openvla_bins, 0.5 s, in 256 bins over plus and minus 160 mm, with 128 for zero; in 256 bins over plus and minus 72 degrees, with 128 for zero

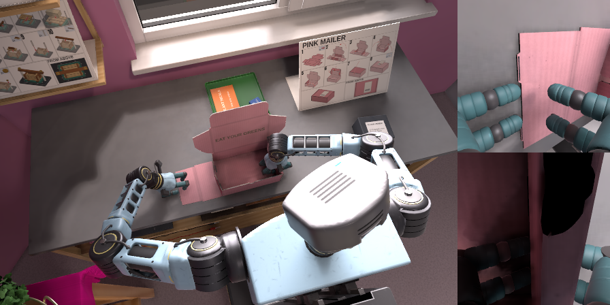R 186 64 1269, 8 40 91, 96 -27 4, 3, tips 19 -8 108, 19 11 109, -19 11 108, -19 -8 108. L -185 135 1231, 52 22 82, 81 -43 -40, 24, tips 19 20 109, 19 -20 108, -19 -19 108, -19 21 109. Base. Camera 1956, -1 -42 -91

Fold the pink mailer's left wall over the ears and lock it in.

128 128 128 128 128 128 0 128 128 128 128 128 128 128 128 128 128 128 128 134 119 114 128 128 128 58 128 128 128 128 127 129 128 128 128 128 128 128 128 128 128
